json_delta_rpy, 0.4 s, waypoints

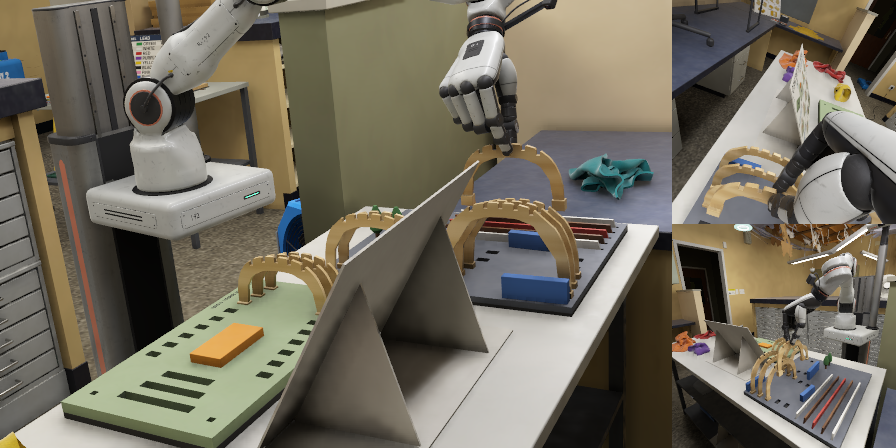R 783 156 236, 26 3 -96, 8 -100 0, 0, tips 22 55 176, 23 76 178, 9 64 89, -14 60 80, -31 59 72. Base. Camera 1503 -1082 575, -64 70 -31, 76 65 -10

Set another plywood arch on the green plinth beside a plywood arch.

{"arm": {"position": {"x": -51.4, "y": -53.7, "z": 61.9}, "rotation": {"roll": 1.0, "pitch": 1.1, "yaw": -0.2}, "thumb": {"thumb_x": 1.9, "thumb_y": 17.0, "thumb_z": -6.2}, "index": {"index_x": 2.8, "index_y": -16.0, "index_z": -6.5}, "middle": {"middle_x": 0.0, "middle_y": 0.1, "middle_z": -0.4}, "ring": {"ring_x": -0.6, "ring_y": -0.3, "ring_z": 0.1}, "little": {"little_x": 0.8, "little_y": -0.4, "little_z": 0.3}}, "base": {"forward": -0.1, "left": -0.1, "turn_left": 0.0}}
